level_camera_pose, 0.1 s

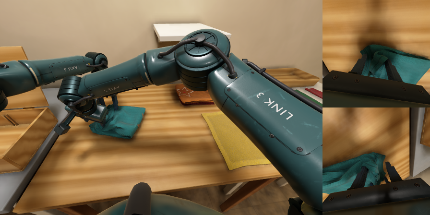R -261 355 339, -23 90 37, -95 -29 12, 53. L -242 373 448, -1 100 -6, 99 0 -16, 53. Base. Head -8 40. Camera 1187, 0 64 76, 100 0 0
R435589335477590537405471512053 L439593362499600494599500484053 B500500500 E500500

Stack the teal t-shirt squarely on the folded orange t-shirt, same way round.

R432589335472588538407465511050 L436593363499600494599500484050 E500501
